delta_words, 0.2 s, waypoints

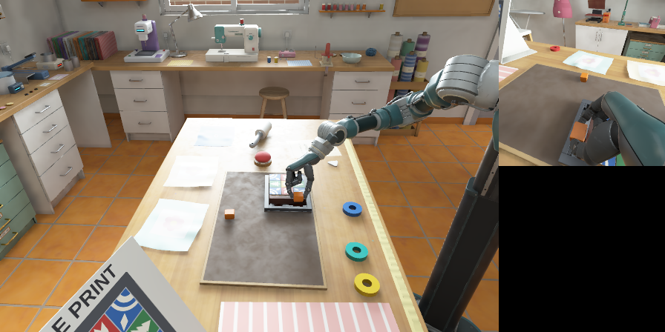R 144 635 831, -3 84 -55, -100 0 6, 14, tips 15 27 124, 16 67 125, 6 45 62, -10 42 56, -22 42 51. Base. Camera 702, -1 54 84, 100 2 0

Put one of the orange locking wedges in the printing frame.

R down 13 cw 1 close 14t501513496i501488497m500500500r500499501l500500500 B500501500
